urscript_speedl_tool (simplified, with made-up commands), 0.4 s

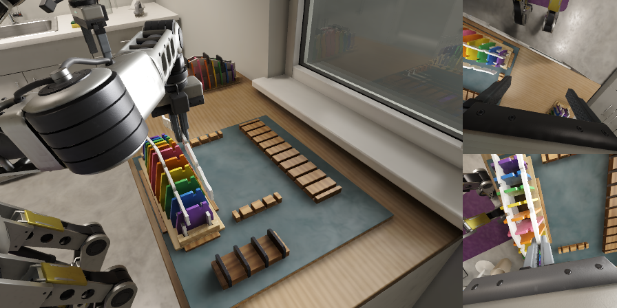R -131 348 524, 0 100 0, 89 0 45, 5. L -371 234 774, 0 100 0, -64 0 77, 110. Base. Camera 528, -3 61 79, 100 5 0

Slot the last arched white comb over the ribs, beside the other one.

right: speedl(in_tool([0.001, -0.040, 0.033, 0.00, 0.00, 0.00]), a=5)
right: rq_move(255)
left: speedl(in_tool([0.000, 0.000, 0.000, 0.00, 0.00, 0.00]), a=5)
left: rq_move(0)
set_base([0.000, 0.000, 0.000])
